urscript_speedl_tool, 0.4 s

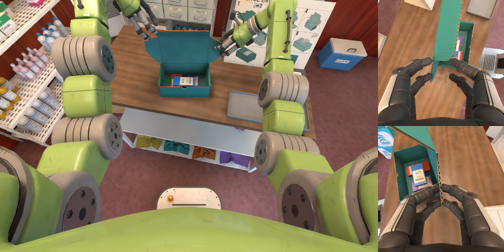R 135 472 619, -64 74 19, 29 1 96, 0, tips 18 -7 146, 18 6 145, -18 8 146, -18 -4 145. L -145 374 604, 44 89 10, 12 5 -99, 36, tips 18 26 147, 18 -26 146, -18 -26 146, -18 26 146. Base. Head 0 63. Camera 636, 0 89 45, 100 0 0

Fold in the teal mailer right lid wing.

speedl(in_tool([0.001, 0.000, 0.000, 0.00, 0.00, 0.00]), a=5) # right
rq_move(255) # right
set_thumb([0.000, 0.000, 0.000]) # right
set_index([0.000, 0.000, 0.000]) # right
set_middle([0.000, 0.000, 0.000]) # right
set_ring([0.000, 0.000, 0.000]) # right
speedl(in_tool([-0.153, -0.055, 0.076, 0.01, 0.53, -0.23]), a=5) # left
rq_move(183) # left
set_thumb([0.000, 0.000, 0.000]) # left
set_index([0.000, 0.000, 0.000]) # left
set_middle([0.000, 0.000, 0.000]) # left
set_ring([0.000, 0.000, 0.000]) # left
set_base([0.000, 0.000, 0.000])
set_head([0.00, 0.00])
